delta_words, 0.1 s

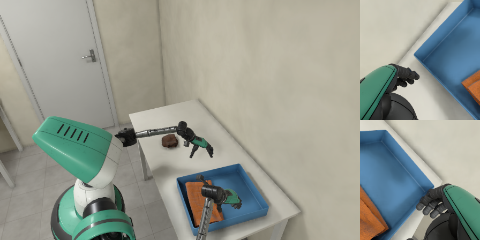R 181 947 669, 1 100 1, 83 -1 55, 51, tips 15 14 124, 21 80 125, 4 79 125, -12 80 122, -28 82 109. L 95 966 1022, 1 100 0, -100 1 -3, 96, tips 15 12 123, 21 -106 124, 4 -106 126, -13 -107 121, -27 -101 104. Base. Camera 1123, -2 57 82, 100 3 0

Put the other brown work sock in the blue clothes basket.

R left 5 up 7 near 12 tipaway 0 open 1t500500500r500499501l500500500 L left 33 down 4 away 50 ccw 2i500499500m500499500l499497498 B500500500
